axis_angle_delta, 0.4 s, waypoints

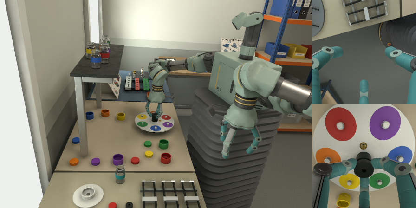R 365 -221 904, 1 0 -100, 73 68 0, 28, tips 0 -22 146, 19 11 146, -18 11 146. L 332 380 1110, -1 0 -100, 0 -100 0, 85, tips 0 50 147, 44 -25 147, -44 -25 147. Base. Camera 797 849 1539, -34 -83 -44, -94 34 7

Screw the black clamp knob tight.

right position: 0.0 0.0 -0.1; rotation: 0.00 0.00 1.00 19.6; gripper: 3.1; thumb: 0.0 -0.3 0.0; index: 0.2 0.1 0.0; middle: -0.2 0.2 0.0
left position: 0.0 0.0 0.0; rotation: 0.14 -0.99 -0.09 0.3; gripper: 8.5; thumb: 0.0 0.0 0.0; index: 0.1 0.0 0.0; middle: 0.0 0.0 0.0
base: 0.0 0.0 0.1
